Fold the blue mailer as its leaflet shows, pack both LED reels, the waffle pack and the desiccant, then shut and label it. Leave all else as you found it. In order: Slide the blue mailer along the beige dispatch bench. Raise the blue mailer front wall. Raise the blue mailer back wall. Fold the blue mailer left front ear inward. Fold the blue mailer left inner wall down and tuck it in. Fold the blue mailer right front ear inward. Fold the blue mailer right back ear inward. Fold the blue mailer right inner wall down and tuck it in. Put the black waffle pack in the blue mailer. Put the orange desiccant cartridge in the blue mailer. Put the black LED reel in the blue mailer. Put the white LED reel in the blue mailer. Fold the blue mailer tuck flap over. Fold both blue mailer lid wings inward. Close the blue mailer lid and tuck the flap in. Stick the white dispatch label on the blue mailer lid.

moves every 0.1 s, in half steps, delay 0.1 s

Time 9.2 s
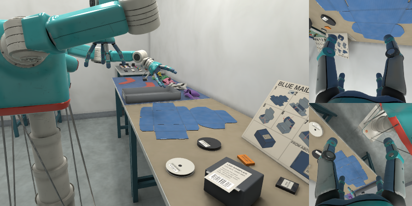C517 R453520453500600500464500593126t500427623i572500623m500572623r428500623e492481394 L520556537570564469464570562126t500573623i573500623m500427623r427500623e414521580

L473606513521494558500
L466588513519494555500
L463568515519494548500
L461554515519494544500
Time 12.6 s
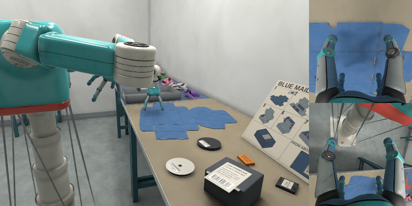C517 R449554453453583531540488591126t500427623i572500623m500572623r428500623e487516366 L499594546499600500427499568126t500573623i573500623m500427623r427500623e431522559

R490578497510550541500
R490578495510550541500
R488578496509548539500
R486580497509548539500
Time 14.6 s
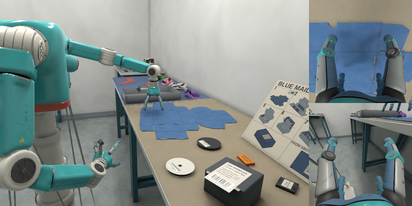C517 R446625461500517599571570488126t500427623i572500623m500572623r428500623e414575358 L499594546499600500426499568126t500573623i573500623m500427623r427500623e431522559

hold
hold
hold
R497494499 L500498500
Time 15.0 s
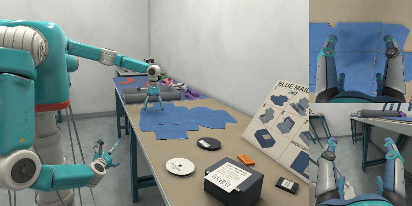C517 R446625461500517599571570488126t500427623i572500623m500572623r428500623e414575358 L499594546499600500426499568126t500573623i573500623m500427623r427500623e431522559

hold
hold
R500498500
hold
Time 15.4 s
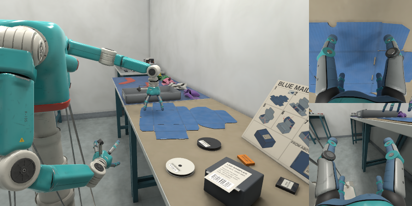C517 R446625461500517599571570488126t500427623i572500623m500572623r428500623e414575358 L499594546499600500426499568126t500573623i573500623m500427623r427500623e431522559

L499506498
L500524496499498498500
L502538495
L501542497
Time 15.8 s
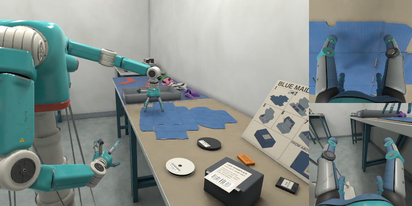C517 R446625461500517599571570488126t500427623i572500623m500572623r428500623e414575358 L500599545500600500426500567126t500573623i573500623m500427623r427500623e431525556

L499530498
L499512498502500499500
hold
hold
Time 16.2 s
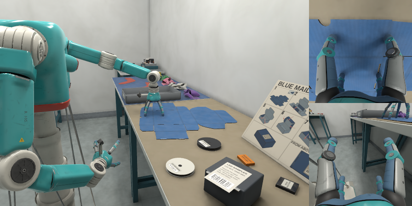C517 R446625461500517599571570488126t500427623i572500623m500572623r428500623e414575358 L500603545500600500426500567126t500573623i573500623m500427623r427500623e431527554

L498502501
L498504501
L498506501
L497506499
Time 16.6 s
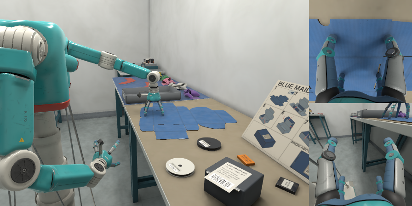C517 R446625461500517599571570488126t500427623i572500623m500572623r428500623e414575358 L500603545500600500426500567126t500573623i574500623m500427623r427500623e431527554

Li498500501
hold
hold
L492508484500496500500
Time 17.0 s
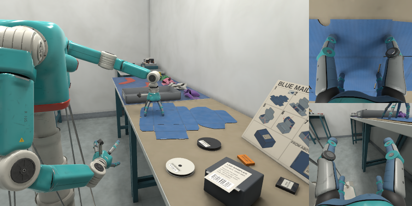C517 R446625461500517599571570488126t500427623i572500623m500572623r428500623e414575358 L500603545501600500426500567126t500573623i573500623m500427623r427500623e431527554

L483508468500492500500i498500501
L476508449501490502500t500499501i498500501
L470508441501490502500r502500501
L469508437500488500500t500498501m500501501
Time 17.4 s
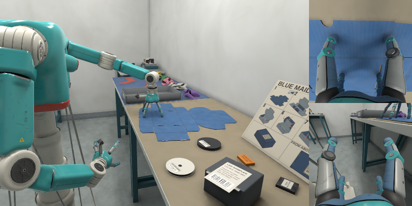C517 R446625461500517599571570488126t500427623i572500623m500572623r428500623e414575358 L496603536500600500422500562126t500574623i573500623m500427623r426500623e430528556

L469508437500488500500
L468508435501488502500m500502501r503500501
L468510433501488502500t500497500
L468510433500488500500e503508490
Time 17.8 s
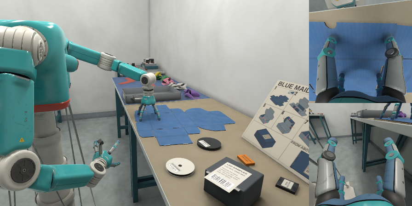C517 R446625461500517599571570488126t500427623i572500623m500572623r428500623e414575358 L491603523500600500416500555126t500573623i573500623m500426623r426500623e429529556

L466510436500488500500m500503501r503500502
L460510441501490502500t500498501r504500502
L451510446501492502500m500503501
L444510455
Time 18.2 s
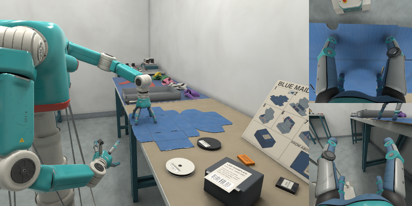C517 R446625461500517599571570488126t500427623i572500623m500572623r428500623e414575358 L484603511500600499412501548126t500572623i572500623m500426623r425500623e429530556

L436510463m500504501r505500502
L433510466i499500500r506500502
L436508467
L447508474
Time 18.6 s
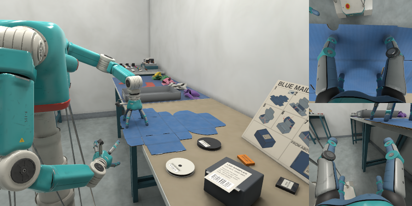C517 R446625461500517599571570488126t500427623i572500623m500572623r428500623e414575358 L472603504501600500412501548126t500572623i572500623m500426622r426500623e427532558

L460508481r506500502
L474506489m500505502r507500502
L486506497t500501500
Lm500505503r507500503
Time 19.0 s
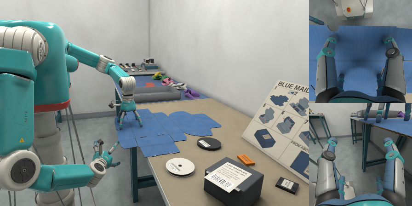C517 R446625461500517599571570488126t500427623i572500623m500572623r428500623e414575358 L467603501501600500412501548126t500571623i572500623m500426622r426500622e426533559

Li501500500m500506503r507500503
L494502500
R502498499 L494486500r508500503
R503498501 L500470500
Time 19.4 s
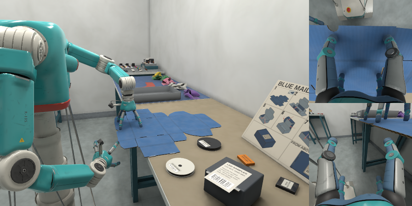C517 R447625461500517599571570488126t500427623i572500623m500572623r428500623e414575358 L467602501501600500412501548126t500572623i573500623m500428624r429500624e426533559

R506498504 L539472500m500503501r503500501e518476486
R506498504e513500501 L576486503m500498499r496500499
R508498503e513500501 L595496502m500496498r495500498
R508498503 L597498501r495500498
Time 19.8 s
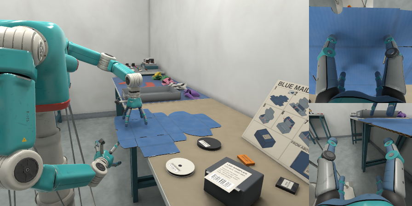C517 R448625461500517599571570488126t500427623i572500623m500572623r428500623e416575358 L480599502499600499412500548126t500572623i573500623m500430624r430500624e431529552

R508496503 L595496502
R508496503 L587500503
R505498502 L557512503
R503498503 L520524503501500497500
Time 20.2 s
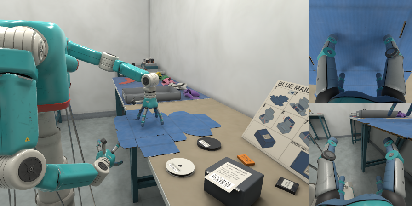C517 R450625462500517599571570488126t500427623i572500623m500572623r428500623e418575359 L498600502499600499412499548126t500572623i573500623m500427623r428500623e437528536

R501498502 L501524504
L499514503
L498508501
hold
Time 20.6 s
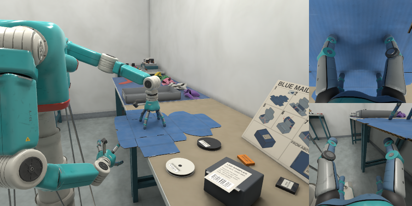C517 R450625462500517599571570488126t500427623i572500623m500572623r428500623e418575359 L498603502500600500412500548126t500573623i573500623m500427623r427500623e437529535

R500498500 Li499500500
L498508501
Lm500500501
L498512501t500499500i498500501
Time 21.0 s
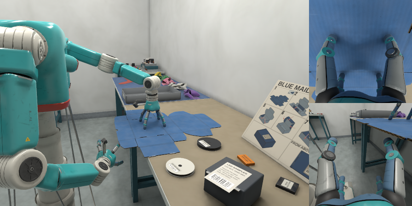C517 R450625462500517599571570488126t500427623i572500623m500572623r428500623e418575359 L498603502500600500412500548126t500573623i574500623m500427623r427500623e437529535

L498514501
hold
L498516501m500501500
Lt500498501r500500501
hold
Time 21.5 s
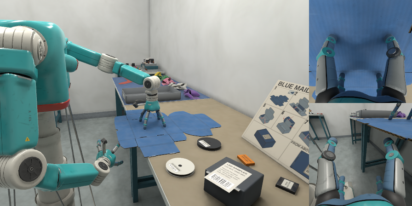C517 R450625462500517599571570488126t500427623i572500623m500572623r428500623e418575359 L498603502501600499412501548126t500574622i574500623m500427623r427500623e437529535

Lt500497501i497500501r501500501
hold
R502496499 Lt500497501
R502484499 Lt500497502i497500502
R503470501498500501500
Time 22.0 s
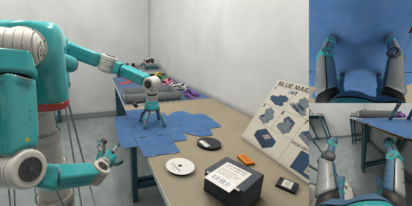C517 R450624462500517599571570488126t500427623i572500623m500572623r428500623e418575358 L498603502501600500412501548126t500574622i574500622m500427623r427500623e437529535

R505454502 Lt500496502i496500502
R510446503498500501500 Lr502500500
R514442503496500501500
R518438508497498503500i504500498
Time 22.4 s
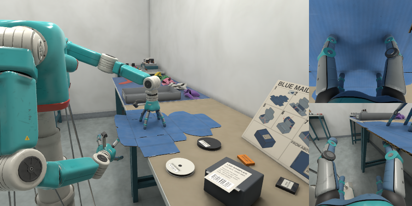C517 R451615462500519598570570486126t500427623i568500625m500572623r428500623e424571352 L498603502500600499412501548126t500574623i574500623m500427623r427500623e437529535

R523440510495498508500i508500497
R530444510493498516500i511500496 Lt500496501
R536450510492500523500i513500495 Li495500501
R540456510489500528500i515500494
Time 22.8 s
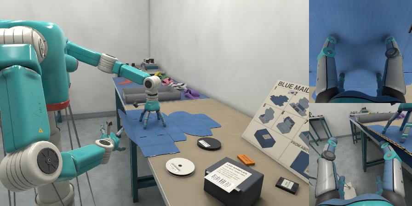C517 R455604464497524597563576483126t500427623i564500626m500572623r428500623e441562348 L498603502500600499412500548126t500573623i573500623m500427623r427500623e437529534

R545464510488500530500i516500494 Lt500495502
R547474512487498533500i517500493 Li496500502
R547484512487498533500i517500493
R549490511488500530500i516500493 L494518502
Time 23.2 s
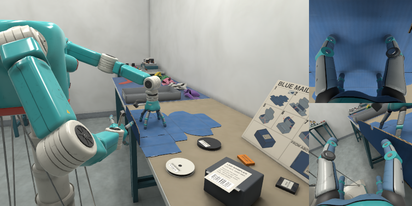C517 R463597466490530595544587477126t500427623i570500625m500572623r428500623e461551351 L498603502500600500412500548126t500573623i573500623m500427623r427500623e437529534

R542498507489500526500i514500493 Lm500502501r503500502
R530502505492500518500 Li495500502
R508502499499502503500e496504500
R487502494504502488500e471520486 Lm500503501
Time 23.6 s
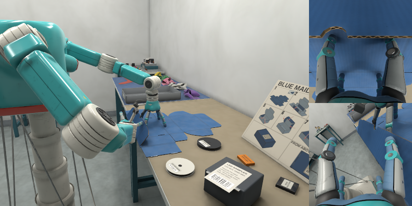C517 R469596468484534593530591472126t500427623i576500622m500572623r428500623e466547354 L498603502500600499412500547126t500573623i573500623m500426623r426500623e437529534

R466506490508502476500i506500496e453532478
R454510486511502468500i502500498e435540472 L494518502r504500501
R445518481513502467500i499500500e413548470
R444518472512502470500i497500501e394550466
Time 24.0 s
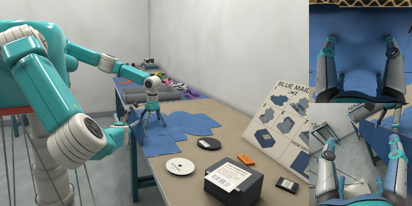C517 R461598465492530595548585477126t500427623i581500619m500572623r428500623e453555348 L498603502500600499412500548126t500573623i573500623m500427623r427500623e437529534

R463496450508502477500i496500502e408518450
R487466428506500487500i495500503 Lm500503501
R506448416502500495500i494500503
R512442416i495500503
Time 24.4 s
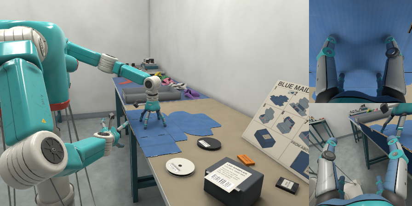C517 R455595453496526597559578481126t500427623i577500621m500572623r428500623e438553335 L498603502500600499412500548126t500573623i573500623m500427623r427500623e437529534

R517440418 Lt500495502i494500503r504500502
R516442421 Lm500504502
R514454437
R510466455 Li494500502r505500502
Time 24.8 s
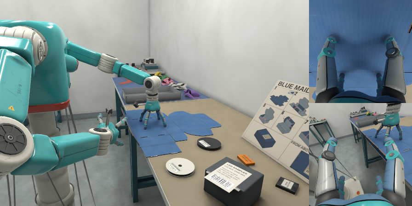C517 R458583436496526596559578481126t500427623i573500623m500572623r428500623e431540323 L498603502500600499412500548126t500573623i573500623m500427623r427500623e437529534

R506480476
hold
hold
Lm500504502
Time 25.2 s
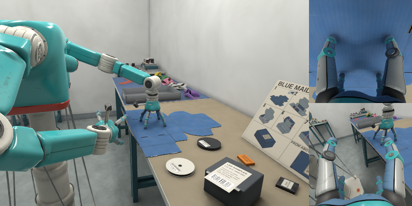C517 R459579431496526597559578482126t500427623i573500623m500572623r428500623e429537321 L498603502500600499412500548126t500573623i573500623m500427623r427500623e437529534

hold
hold
R503500501 Lr505500502
R504502500
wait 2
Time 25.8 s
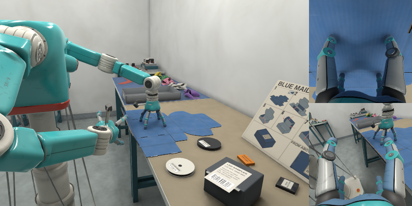C517 R459580431496526597559578482126t500427623i573500623m500572623r428500623e429537322 L498603502500600499412501548126t500573623i573500623m500427623r427500623e437529534

Lm500505502
hold
L490518495m500505501
L480518482r506500502
L475518475501502502500i494500502
hold
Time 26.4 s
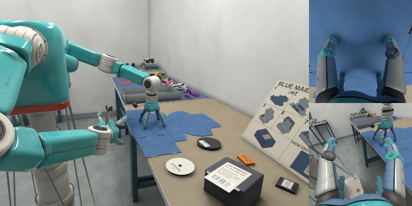C517 R460580431496526597559578482126t500427623i573500623m500572623r428500623e429537322 L497603499500600499412500548126t500572624i571500624m500428623r427500623e437530535

Li496500501
Li497500501
R500498500 Lm500503502
R509496496 L492518495m500502502
R524490491501500504500 L488518492t500497501i498500501r505500502
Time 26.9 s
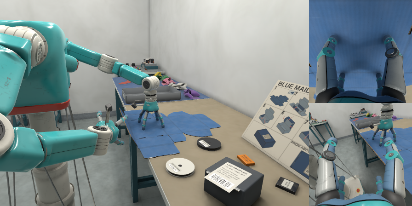C517 R460580431496526597559578482126t500427623i573500623m500572623r428500623e429537322 L496603499500600499412500548126t500572624i571500624m500428623r428500623e436530535

R543486483501502508500 L487508490
R558482477501502508500e514496503 L490488491i499500501m500502501
R564480477502502510500e517498504 L471478492
R564480477502502510500e516504507 L432482492t500501499i502500499m500501499r501500500
